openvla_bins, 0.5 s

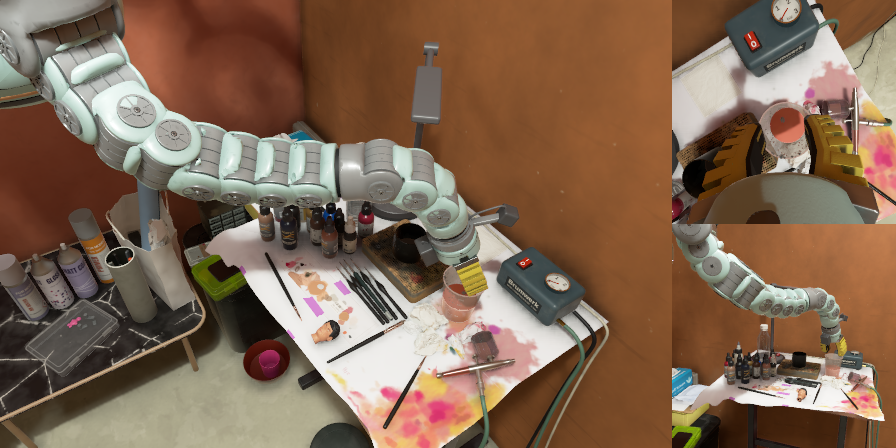R 215 75 802, 41 60 69, 19 68 -71, 44. Camera 1406, 0 -72 -69

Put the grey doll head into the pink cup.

96 99 103 127 129 127 255
